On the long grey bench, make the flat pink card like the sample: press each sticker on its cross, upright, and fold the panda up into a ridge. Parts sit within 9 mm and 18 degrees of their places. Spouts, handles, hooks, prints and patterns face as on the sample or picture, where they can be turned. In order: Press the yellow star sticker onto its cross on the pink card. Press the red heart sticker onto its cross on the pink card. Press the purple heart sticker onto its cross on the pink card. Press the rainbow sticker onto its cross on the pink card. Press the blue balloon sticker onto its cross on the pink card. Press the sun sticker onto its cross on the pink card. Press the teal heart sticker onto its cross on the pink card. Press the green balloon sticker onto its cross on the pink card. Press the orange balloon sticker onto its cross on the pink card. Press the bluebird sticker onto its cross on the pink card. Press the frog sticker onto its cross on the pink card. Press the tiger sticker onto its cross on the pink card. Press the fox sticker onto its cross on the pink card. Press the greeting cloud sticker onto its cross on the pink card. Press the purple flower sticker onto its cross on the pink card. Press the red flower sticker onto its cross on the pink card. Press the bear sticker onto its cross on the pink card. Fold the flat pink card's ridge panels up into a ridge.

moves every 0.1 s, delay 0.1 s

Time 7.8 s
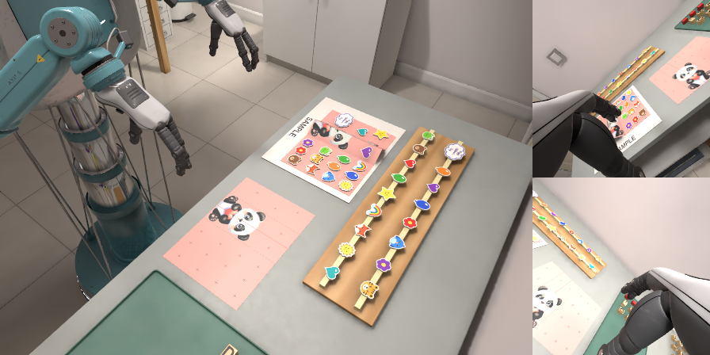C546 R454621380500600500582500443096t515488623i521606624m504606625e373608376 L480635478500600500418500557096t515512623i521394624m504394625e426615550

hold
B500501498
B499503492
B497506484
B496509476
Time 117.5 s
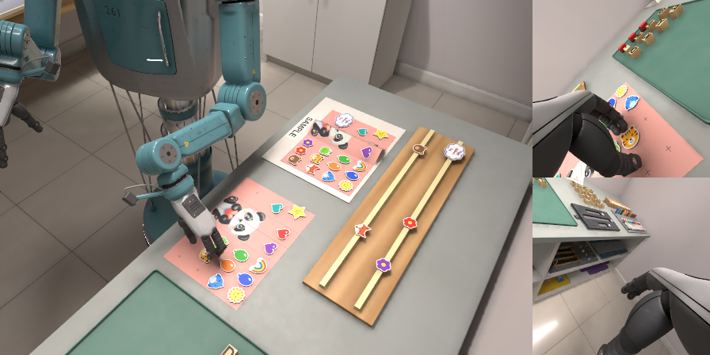C546 R366652418500600500467500405096t515488623i521606624m504606625e351647495 L465688376500600500423500563042t515482624i521425625m505425626e486649453

L498508501
L500507500
L500505500500500500500
Li501499500m500499500
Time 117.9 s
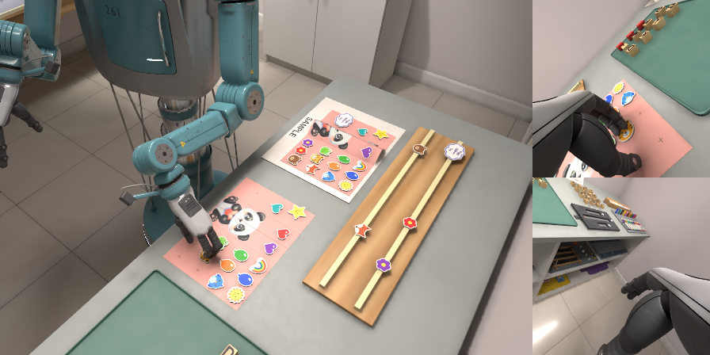C546 R366651418500600500467500405096t515488623i521606624m504606625e351647495 L464690377500600500423500563041t515482624i521426625m504426625e485649454

Lm500498500
Li501498500
hold
L500500501i501497501m499497501
L500493501
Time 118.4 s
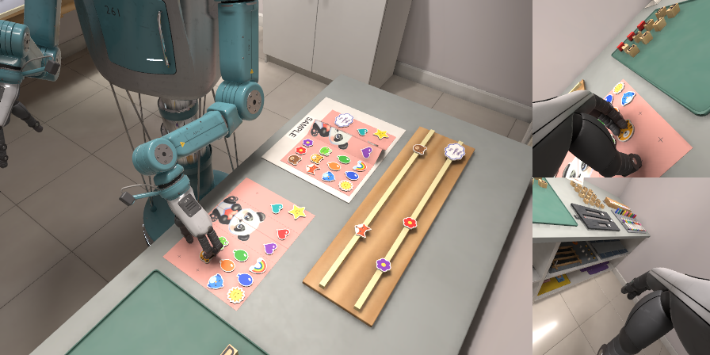C546 R366652419500600500467500405096t515488623i521606624m504606625e351647495 L464690377501600499423501563042t515482624i521425625m504425625e485649454

L506483500501499500500
L516472501500497500500i500501500m500501500
L531470503500494500500i499501500
L547475505500491500500e527498501
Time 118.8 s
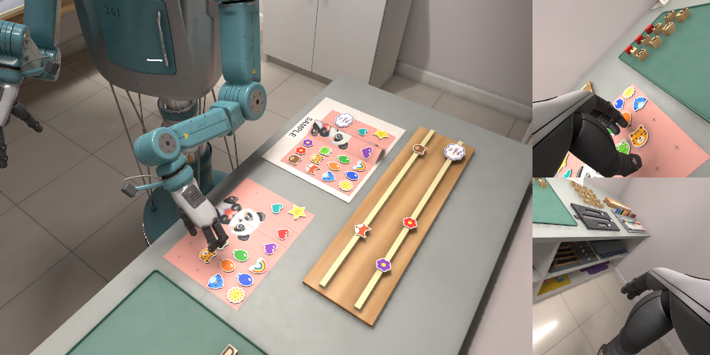C546 R366652418500600500467500405096t515488623i521606624m504606625e351647495 L468681378500600499421501561044t515482624i522423626m504423626e487649453

L559484505500489500500
L565493505500488500500
L566499506501487500500
L567500506501487500500
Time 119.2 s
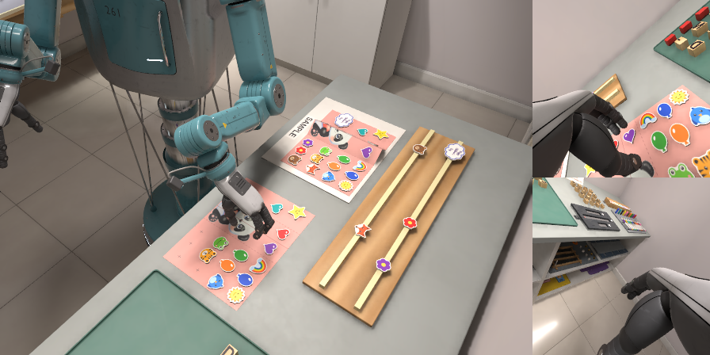C546 R366652418500600500467500405096t515488623i521606624m504606625e351647495 L493676380500600500412500547043t515482624i521424626m504424626e499648456

L567500506500488499500e530494510
L567500507500488499500e529493509
L567502506500487500500e526492507
L567504506500487500500
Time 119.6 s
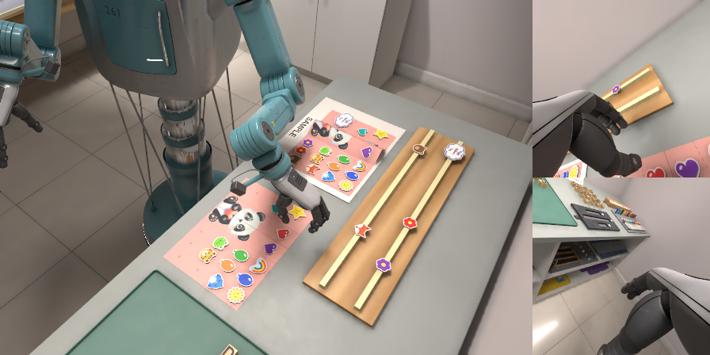C546 R366652418500600500467500405096t515488623i521606624m504606625e351647495 L522676383500600500405500530043t515482624i521424626m504424626e511646460

L564507506500488499500
L558510506500489499500
L547511505500491499500
L532509503500494499500
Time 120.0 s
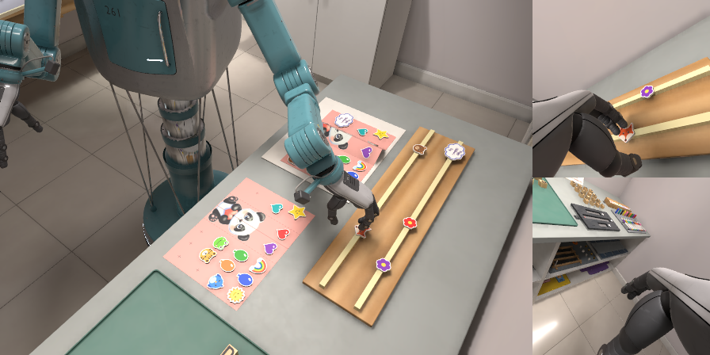C546 R366652418500600500467500405096t515488623i521606624m504606625e351647495 L548679385500600500401500513043t515482624i521424626m504424626e520642461

L518506501499497499500
L507502500
L502501500500499500500
L500500500
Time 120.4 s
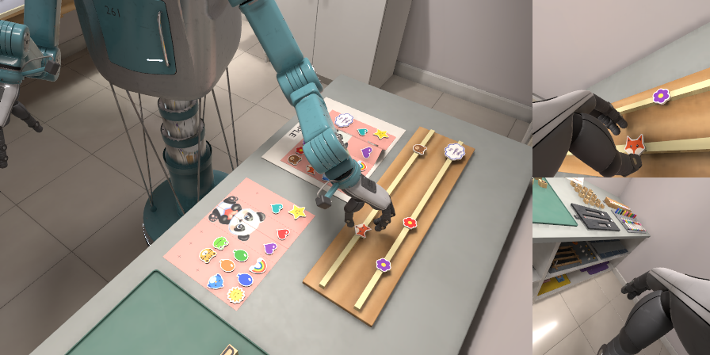C546 R366652418500600500467500405096t515488623i521606624m504606625e351647495 L555681385500600500400500509043t515482624i521424626m504424626e522641461

hold
L499501500
L499506500
L500511500
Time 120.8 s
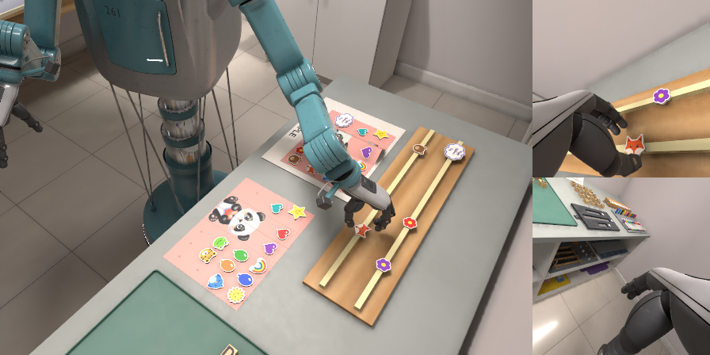C546 R366652418500600500467500405096t515488623i521606624m504606625e351647495 L555682385500600500400500509043t515482624i521424626m504424626e521641460

L500512500
L500510500
hold
L500502500
